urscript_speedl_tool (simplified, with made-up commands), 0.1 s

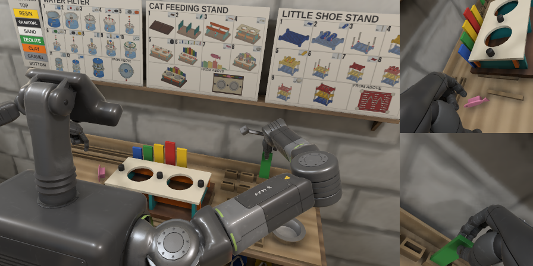R 277 582 938, 6 98 19, 27 -20 94, 7, tips 15 35 125, 24 57 126, 6 57 125, -10 40 66, -21 39 59. L -435 560 890, 1 100 0, -88 1 -48, 41, tips 15 -8 124, 14 -85 125, 6 -43 74, -10 -40 66, -21 -39 60. Base. Camera 1510, 2 47 88, 100 -3 0

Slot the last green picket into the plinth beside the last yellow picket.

right: speedl(in_tool([-0.001, 0.016, -0.075, 0.00, 0.00, 0.00]), a=5)
right: rq_move(255)
right: set_thumb([0.005, 0.014, -0.002])
right: set_index([0.000, 0.000, 0.000])
right: set_middle([-0.005, -0.012, -0.003])
right: set_ring([0.000, 0.000, 0.000])
right: set_little([0.000, 0.000, 0.000])
left: speedl(in_tool([0.000, 0.000, 0.000, 0.00, 0.00, 0.00]), a=5)
left: rq_move(145)
left: set_thumb([0.000, 0.000, 0.000])
left: set_index([0.000, 0.000, 0.000])
left: set_middle([0.000, 0.000, 0.000])
left: set_ring([0.000, 0.000, 0.000])
left: set_little([0.000, 0.000, 0.000])
set_base([0.000, 0.000, 0.00])
